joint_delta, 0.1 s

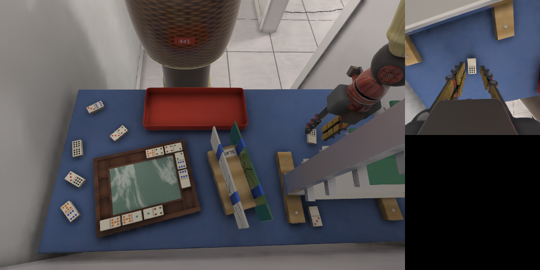R joints -42 42 36 79 0 22 56, 460 394 810, 0 0 -100, -24 -97 0, 39. Torso joints 355. Base. Camera 719 15 1374, -41 5 -91, 5 100 4

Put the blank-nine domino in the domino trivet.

R499504500497500499500500 B500500500
